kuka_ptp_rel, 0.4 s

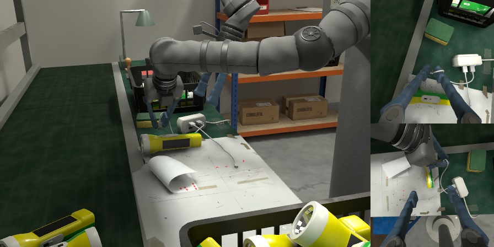R joints 90 1 -104 88 -140 85 60, 555 123 147, 41 8 -91, 18 -98 0, 85. L joints 59 18 -55 53 -127 86 -83, 688 83 63, 9 -49 -87, -98 -18 0, 10. Camera 739 1154 456, -11 -93 -35, -99 13 -3

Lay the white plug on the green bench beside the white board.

R: PTP_REL {A1 0.01, A2 0.00, A3 0.03, A4 -0.09, A5 0.05, A6 -0.01, A7 -0.10}
L: PTP_REL {A1 -0.98, A2 -1.43, A3 0.25, A4 -3.17, A5 0.36, A6 -2.02, A7 -1.62}
L: GRIP(0.0)
